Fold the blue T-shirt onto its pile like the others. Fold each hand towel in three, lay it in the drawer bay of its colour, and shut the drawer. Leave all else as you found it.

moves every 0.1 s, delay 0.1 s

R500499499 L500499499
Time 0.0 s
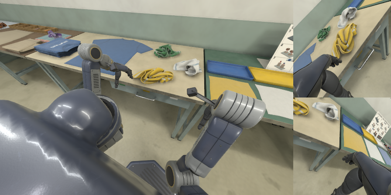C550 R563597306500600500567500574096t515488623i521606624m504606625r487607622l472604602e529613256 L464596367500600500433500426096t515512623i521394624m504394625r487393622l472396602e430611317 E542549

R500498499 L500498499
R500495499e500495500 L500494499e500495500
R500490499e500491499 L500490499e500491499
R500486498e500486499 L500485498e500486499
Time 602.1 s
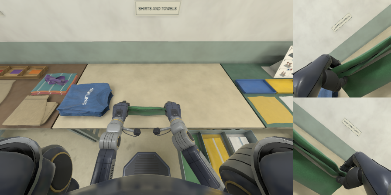C555 R528633325497583555496445583005t514532625i520552626m504552626r487547622l472548610e570621210 L468633325503583556496556417006t517462623i522440625m505442625r487447622l472444609e460615198 E500554

hold
hold
hold
B500501498
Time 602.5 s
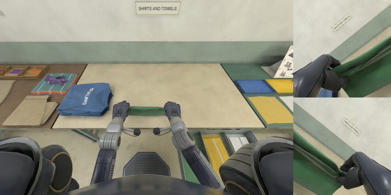C555 R528633325497583555496445583005t514532625i520552626m504552626r487547622l472548610e570621210 L468633325503583556496556417006t517462623i522440625m505442625r487447622l472444609e460615198 E500554

B500502493
B501503486
B502504479
B502505472
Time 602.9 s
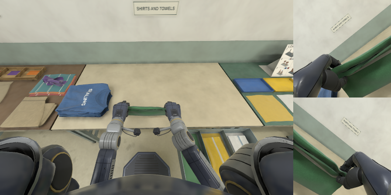C555 R528633326497583555496445583005t514532625i520552626m504552626r487547622l472548610e570621210 L468633325503583556496556417006t517462623i522440625m505442625r487447622l472444609e460615198 E500554

B502507466
B502508460
B503509454
Rt503525492 B504510448
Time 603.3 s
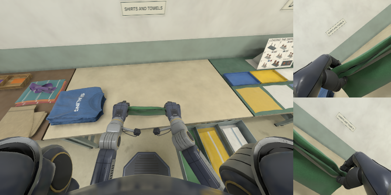C555 R528633325497583555496445583005t514532625i520552626m504552626r487547622l472548610e570621210 L468633325503583556496556417006t518462623i522440625m505442625r487447622l472444609e459615198 E500554

B504512443
B504513439
Rm501492496 B505513434
B505514430
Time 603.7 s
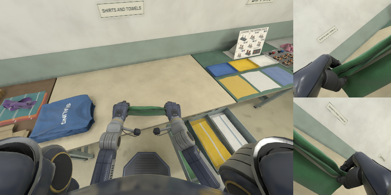C555 R528633325497583555496445583005t514532625i520552626m504552626r487547622l472548610e570621210 L468633325502583556496556417005t518462623i522440625m505443625r487447622l472444609e460615198 E500554

B505514427
B506515424
B506516422
B506516420
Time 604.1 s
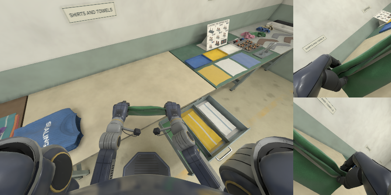C555 R528633326497583555496445583005t513532625i520552626m504552626r487547622l472548610e570621210 L468633325503583556496556417005t518462623i522440625m505443624r487447622l472444609e460615198 E500554

B506516418
B506516418
B506516418
B506516418
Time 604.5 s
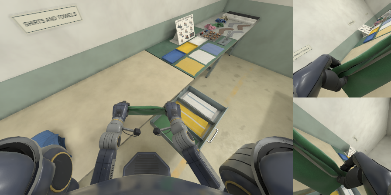C555 R528633326497583555496445583005t513532625i520552626m504552626r487547622l472548610e570621210 L468633325503583556496556417005t519462623i522440625m505443624r487447622l472444609e460615198 E500554

B506516419
B506516421
B505516423
B505515425
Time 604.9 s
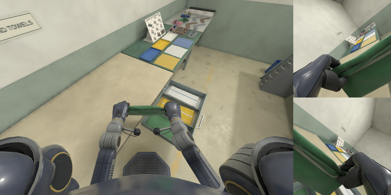C555 R528633326497583555496445583005t513532625i520552626m504552626r487547622l472548610e570621210 L468633325503583556496556417005t519462623i522440625m505443624r487447622l472444609e460615198 E500554

B505514428
B505513432
B505513436
B504512441
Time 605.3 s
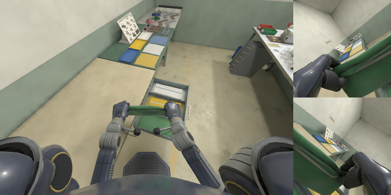C555 R528633326497583555496445583005t512532625i520552626m504552626r487548622l472548610e570621210 L468633325503583556496556417005t520462623i522440625m505444624r487447622l472444609e460615198 E500554

B504511446
B503510451
B503509456
B502507463
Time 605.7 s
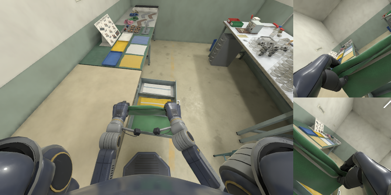C555 R528633325497583555496445583005t512532625i520551626m504552626r487548622l472548610e570621210 L468633325503583556496556417005t520462623i522440625m505444624r487447622l472444609e460615198 E500554

B502506469
B502505475
B501504482
B501502489
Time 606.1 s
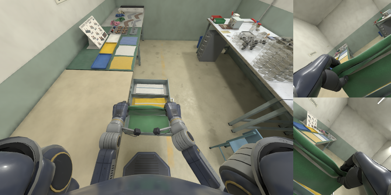C555 R528633326497583555496445583005t512532625i520551626m504552626r487548622l472548610e570621210 L468633325503583556496556417005t520462623i522440625m505444624r487447622l472444609e460615198 E500554

B500501495
hold
hold
hold
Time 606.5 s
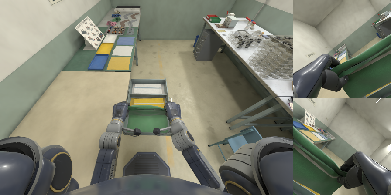C555 R528633325497583555496445583005t512532625i520551626m504552626r487548622l472548610e570621209 L468633325503583556496556417005t520462623i522440625m505444624r487447622l472444609e460615198 E500554

hold
hold
R501503502 L501504503
R503508506 L502509508
R504513510 L502514512
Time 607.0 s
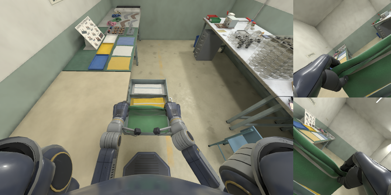C555 R528634326497583555496445583005t512532625i520551626m504552626r487548622l472548610e570622210 L469634326503583556496556417005t520462623i522440625m505444624r487447622l472444609e460615199 E500554

R504516513 L503518515500501500500
R504519514 L504520516
R504520513501501500500 L503521515
R504520512 L502522513
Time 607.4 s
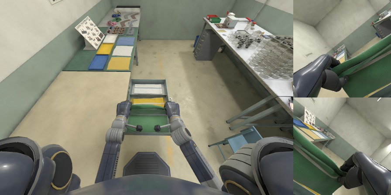C555 R530642332497583555496445583005t512532625i520551626m504552626r487548622l472548610e568624212 L470642333503583555495555417005t520462623i522440625m505444624r487447622l472444609e460620205 E500554

R502521511 L502521512501501500500
R501522511 L501521512
R501522511 L499522511499500500500
R500523510499500499500 L499523510
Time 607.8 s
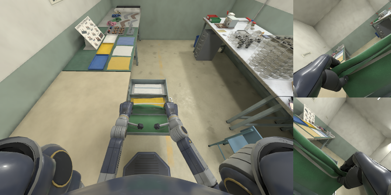C555 R531652338497583556496444583005t512532625i520551626m504552626r487548622l472548610e564626215 L471652339503583556495556417005t520462623i522440625m505444624r487447622l472444609e459624211 E500554

R500523509 L499523509
R500523508 L499523508
R500524507499500500500 L499523508499501500500
R500524506 L499524506
